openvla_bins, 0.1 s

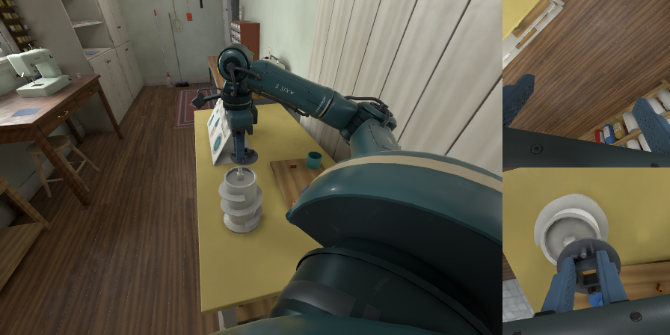R -32 -45 535, -1 79 62, -24 -60 76, 24. L -342 -59 76, 0 79 62, -64 47 -60, 110. Base. Head -50 38. Camera 1344, 0 -79 -62

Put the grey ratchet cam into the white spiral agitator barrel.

125 132 125 128 128 128 41 128 128 128 128 128 128 255 128 128 128 128 128
